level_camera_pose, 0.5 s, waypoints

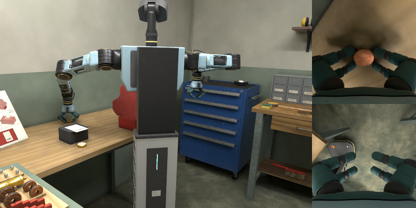R 298 344 1694, 0 100 0, 98 0 20, 28, tips 19 -22 109, 19 22 109, -19 22 109, -19 -22 109. L -596 514 1586, 0 100 1, 98 0 21, 36, tips 19 26 110, 19 -26 110, -19 -26 110, -19 26 110. Base. Camera 508, 1 22 97, 100 -2 0
R574586674500600500598500520028t500500500i500500500m500500500r500500500 L351629646500600501598500521036t500500500i500500500m500500500r500500500 B500500500

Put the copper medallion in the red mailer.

Rt500501500 L351630646500600500598500521023t500492499i500507499m500507499r500493499
